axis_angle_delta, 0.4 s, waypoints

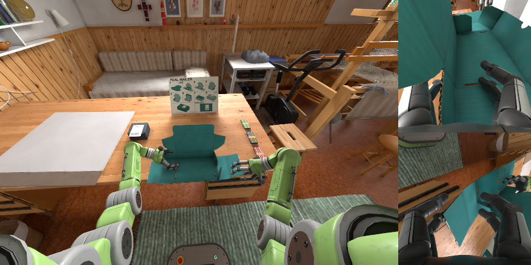R 448 -239 913, 15 66 -73, 15 72 68, 59, tips 18 -37 146, 18 38 147, -18 36 147, -18 -38 147. L 571 93 889, -2 -89 -45, -99 8 -11, 58, tips 18 37 147, 18 -37 147, -18 -37 147, -18 37 146. Base. Head -4 45. Camera 109 -7 1576, 71 -5 -71, -7 -100 0

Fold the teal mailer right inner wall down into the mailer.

right position: 0.6 3.7 6.3; rotation: 0.98 -0.08 0.16 13.0; gripper: 5.9; thumb: 0.0 0.0 0.0; index: 0.0 0.0 0.0; middle: 0.0 0.0 0.0; ring: 0.0 0.1 -0.1
left position: -0.3 0.0 -1.3; rotation: 0.23 -0.95 -0.22 1.4; gripper: 4.5; thumb: 0.0 0.0 -0.1; index: 0.0 0.4 0.0; middle: 0.0 0.0 0.0; ring: 0.0 -0.5 0.1
base: 0.0 0.0 0.0
